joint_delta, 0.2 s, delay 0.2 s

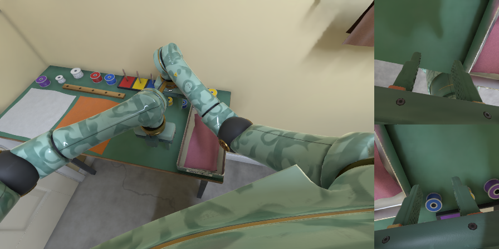R joints 44 -4 -19 71 136 139 0, 535 -121 79, 0 0 -100, 55 84 0, 45. L joints 62 8 -82 94 95 -115 88, 384 -24 79, 0 0 -100, -53 -85 0, 46. Torso joints 372. Base. Head -20 57. Camera 119 -25 595, 51 -19 -84, -35 -94 0

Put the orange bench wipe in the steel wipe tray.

R501498501496500498501500 L500501501499500501498500 B515525500
